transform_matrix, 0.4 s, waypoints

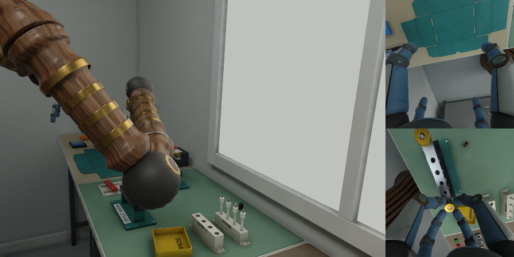R 502 -241 160, 0 0 -100, -11 -99 0, 30, tips 0 -25 179, 25 0 179, 0 25 179, -26 0 179. L 823 447 239, 0 0 -100, 0 -100 0, 195, tips 0 110 179, 110 0 179, 0 -110 179, -110 0 179. Camera -232 -817 520, 87 46 -20, 47 -88 4
right matrix: 0.994 -0.111 0.003 0.502 -0.111 -0.994 -0.004 -0.241 0.003 0.003 -1.000 0.160; gripper: 0.030; thumb: 0.000 -0.025 0.179; index: 0.025 0.000 0.179; middle: 0.000 0.025 0.179; ring: -0.026 0.000 0.179
left matrix: 1.000 0.000 -0.002 0.823 0.000 -1.000 0.001 0.447 -0.002 -0.001 -1.000 0.239; gripper: 0.195; thumb: 0.000 0.110 0.179; index: 0.110 0.000 0.179; middle: 0.000 -0.110 0.179; ring: -0.110 0.000 0.179

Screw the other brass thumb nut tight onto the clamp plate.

right matrix: 0.764 0.645 0.006 0.502 0.646 -0.764 -0.004 -0.242 0.002 0.007 -1.000 0.159; index: 0.026 0.000 0.179; middle: 0.001 0.024 0.179; ring: -0.025 0.000 0.179
left matrix: 1.000 0.000 -0.001 0.823 0.000 -1.000 0.001 0.447 -0.001 -0.001 -1.000 0.240
